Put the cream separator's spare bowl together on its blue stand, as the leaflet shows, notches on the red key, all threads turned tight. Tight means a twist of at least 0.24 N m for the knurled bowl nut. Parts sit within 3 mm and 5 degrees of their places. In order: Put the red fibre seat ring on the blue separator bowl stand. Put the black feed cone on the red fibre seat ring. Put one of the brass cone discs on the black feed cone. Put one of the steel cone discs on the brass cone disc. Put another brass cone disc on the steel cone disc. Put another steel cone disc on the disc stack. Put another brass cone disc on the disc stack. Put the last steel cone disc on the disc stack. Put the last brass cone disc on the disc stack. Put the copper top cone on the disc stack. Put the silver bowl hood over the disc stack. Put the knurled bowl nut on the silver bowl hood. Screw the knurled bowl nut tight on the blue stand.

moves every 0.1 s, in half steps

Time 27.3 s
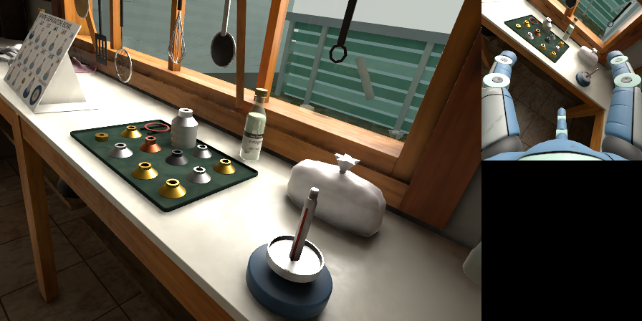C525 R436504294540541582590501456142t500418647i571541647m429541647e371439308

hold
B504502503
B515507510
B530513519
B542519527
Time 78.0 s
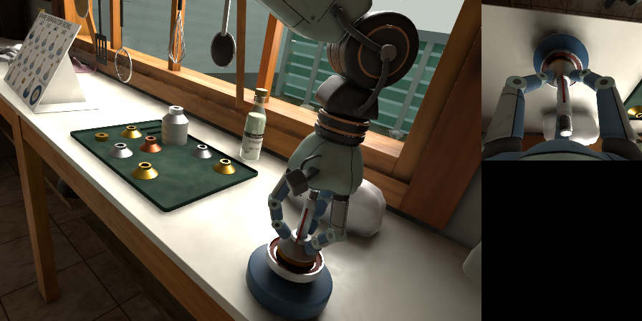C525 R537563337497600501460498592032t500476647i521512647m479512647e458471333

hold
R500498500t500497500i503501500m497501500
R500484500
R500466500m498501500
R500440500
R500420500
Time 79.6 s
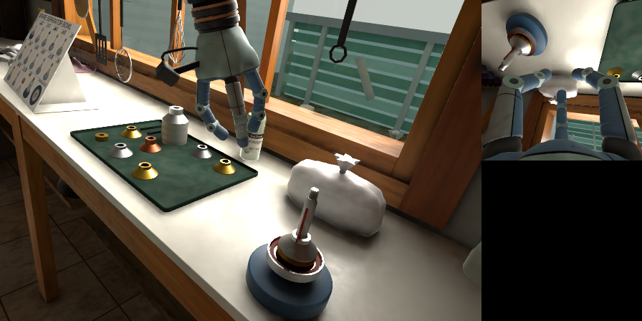C525 R507538363536593510483496599039t500473647i524513647m476513647e411441336

R412532578520516500500
R414534577516516509500
R416540578510516522500
R417546576503516532500
R422552574495518535500
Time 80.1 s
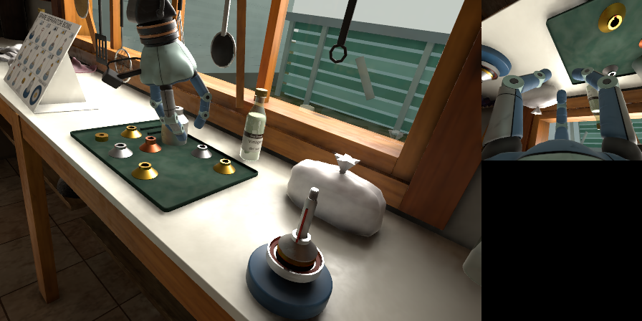C525 R482548385527595515501484599039t500473647i524513647m476513647e406440337

R425558573490518537500
R429562569487518534500
R438562560485516528500
R453564545489510519500
R469560530493506510500
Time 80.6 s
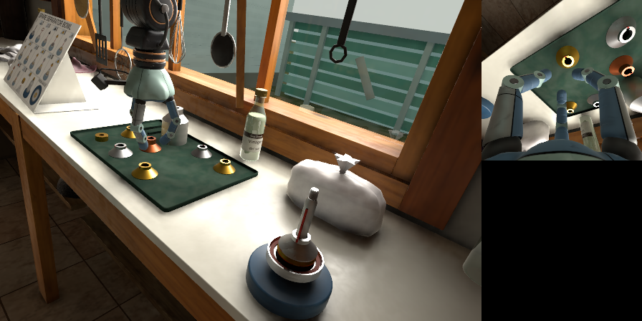C525 R464565401503600502519498598039t500473647i524513647m476513647e418446352

R483546514498504505500
R494530504
R500518500
R500510500
R500504500
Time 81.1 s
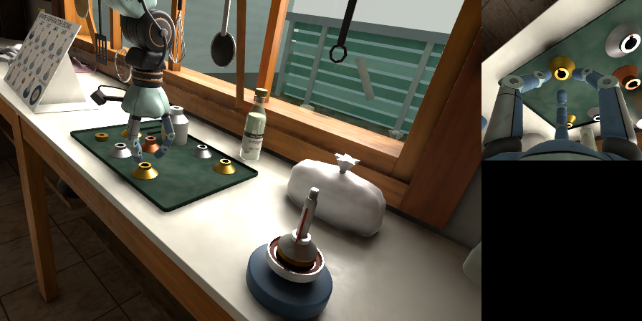C525 R462573403500600500521500598039t500473647i524513647m476513647e422449357

hold
hold
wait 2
R502516501500498500500
R502530501500496500500
R502534501
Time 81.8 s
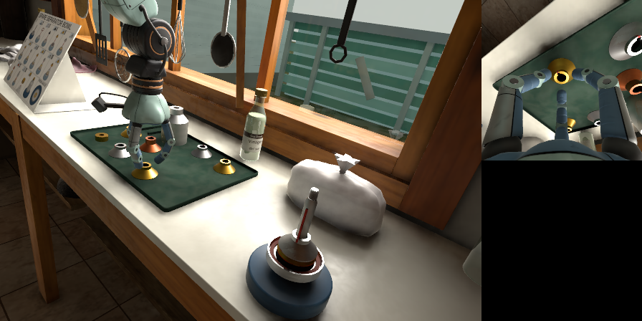C525 R462577403500600500519500598039t500473647i524513647m476513647e423451358

R503530499500498500500
R501518498
hold
hold
Rt500506500i494497500m505497500
hold
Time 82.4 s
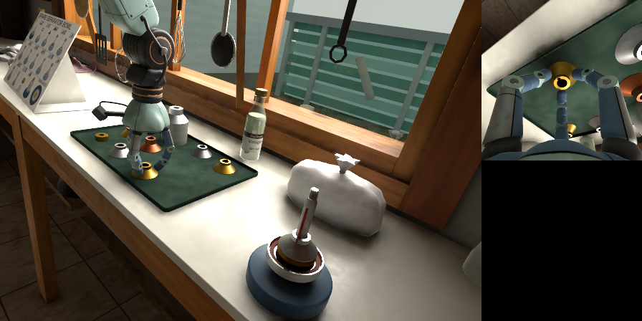C525 R462580403500600500518500598036t500474647i523513647m477513647e425452360

Rt500506499i494497499m505497499
Rt500506500i494497499m505497500
Rt500505500i494497499m505497500
Rt500501499i498499499m501500499
Rt500504498i494497497m505497497
Rt500506497i492495496m508496496
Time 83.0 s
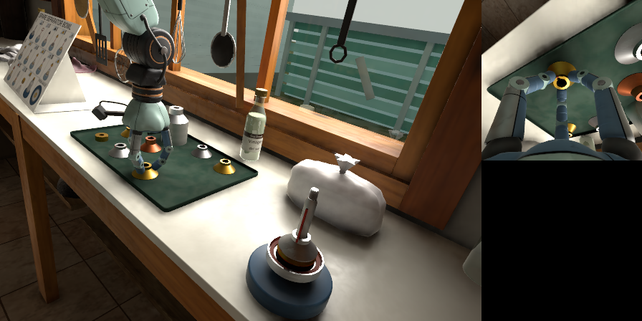C525 R462580403500600500518499598024t500480647i517510647m482510647e425452360

hold
R500500500t500505498m507496497
R500498500
R500494500
R500488500
R500480500
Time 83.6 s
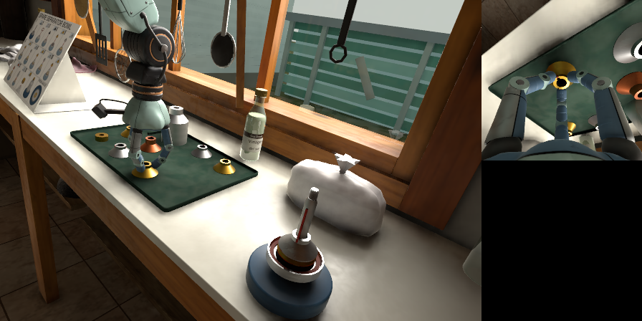C525 R462579403500600500518499598023t500481647i516509647m483510646e425452359

R500476500
R500476500
R500480500
R500488500
hold
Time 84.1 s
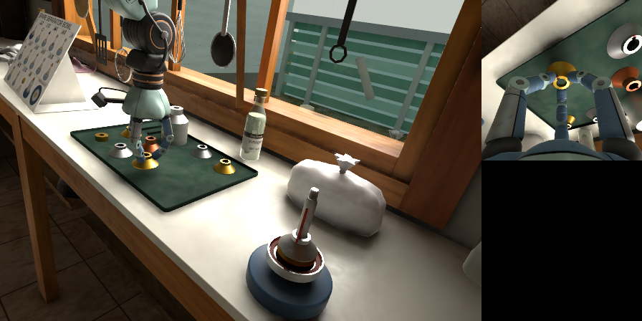C525 R462573403500600500518500598023t500481647i516509647m483510646e422450357

hold
hold
R502484501
R504466495501500498500
R516448483505500494500
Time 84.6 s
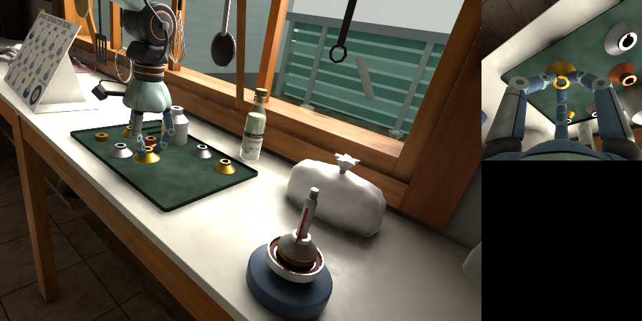C525 R463568403502600501518499598023t500481647i516509647m483510646e420448355

R535434467509500489500
R554428450515498481500
R567432436517498473500
R574436428515498467500
R576440425510498467500
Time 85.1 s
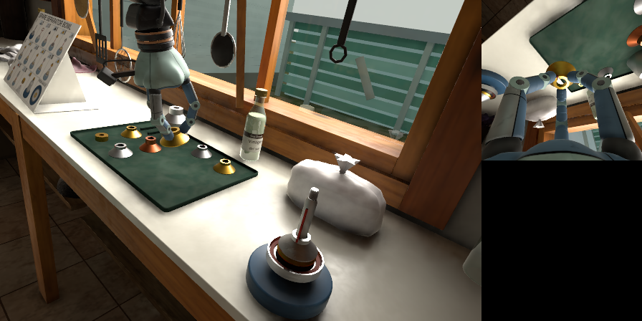C525 R480550387524596515514481597023t500481647i516509647m483510646e408441339

R578446426504500471500
R582448425499500478500
R585452424493500486500
R588456423489500495500
R590460422488500508500
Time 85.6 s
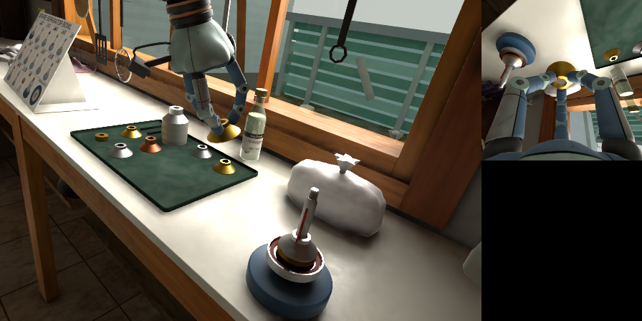C525 R503536366536593513511482598023t500481647i516509647m483510646e406440335

R593464421485500518500
R596472421487498529500
R593478422489498534500
R590484422491498533500
R583492428496498529500
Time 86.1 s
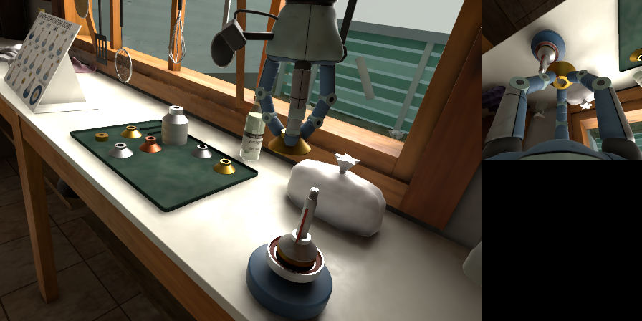C525 R528529344508600504512495599023t500481647i516509647m483510646e435451335

R565512444497500521500
R546532462499500513500
R524534480
R508528493
R500518500498500499500
